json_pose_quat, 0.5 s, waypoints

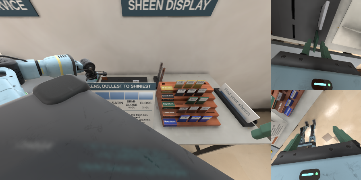R 317 -235 344, 0 0 -100, 1 -100 0, 110. L 323 551 79, 0 0 -100, -83 -56 0, 31. Base. Head 33 47. Camera 84 44 588, 57 38 -73, 55 -83 0
{"right": {"position": [0.317, -0.235, 0.344], "rotation": [0.002, -1.000, -0.005, 0.000], "gripper": 0.110}, "left": {"position": [0.323, 0.551, 0.079], "rotation": [0.001, 0.882, -0.471, -0.002], "gripper": 0.031}, "base": [0.000, 0.000, 0.000], "head": [0.584, 0.823]}

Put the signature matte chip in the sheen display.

{"left": {"position": [0.323, 0.551, 0.077], "rotation": [0.000, 0.882, -0.471, -0.001], "gripper": 0.000}}
